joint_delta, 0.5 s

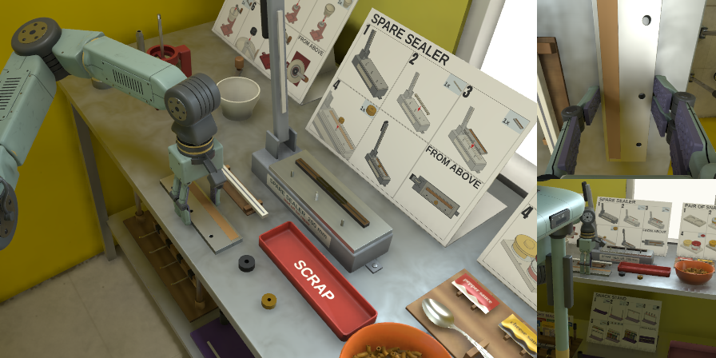R joints -57 102 75 126 71 94 17, 592 -51 799, 0 0 -100, -100 -4 0, 58. Torso joints 502. Camera 275 -727 1574, 42 59 -69, 84 -54 5

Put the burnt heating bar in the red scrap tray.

R501500501500501500499512
